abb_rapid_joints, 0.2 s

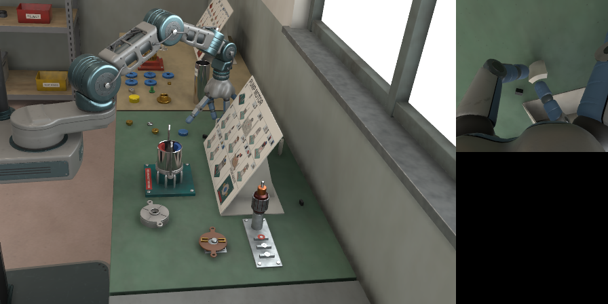R joints -13 -17 58 64 0 59 100, 656 292 59, 0 0 -100, 35 -94 0, 20, tips 0 -19 158, 125 0 137, 0 19 157, -124 0 138. Torso joints 579. Base. Camera 210 -1373 919, 25 83 -50, 97 -24 8
MoveAbsJ [-13.3,-17.0,57.8,63.9,-0.1,58.5,99.9], vmax, fine, tool0;
g_MoveTo 19.8;
Set_thumb [0.0,-19.4,157.6];
Set_index [124.6,0.0,137.5];
Set_middle [0.0,19.4,157.5];
Set_ring [-123.9,0.0,138.2];
Set_torso [579.3];
Set_base [0.0,0.0,0.0];

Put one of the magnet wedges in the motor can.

MoveAbsJ [-13.3,-17.0,58.0,63.9,-0.2,58.2,99.9], vmax, fine, tool0;
g_MoveTo 20.1;
Set_thumb [0.0,-19.6,157.7];
Set_index [124.1,0.0,137.1];
Set_middle [0.0,19.6,157.8];
Set_ring [-124.3,0.0,137.8];
Set_base [-0.2,0.0,0.0];
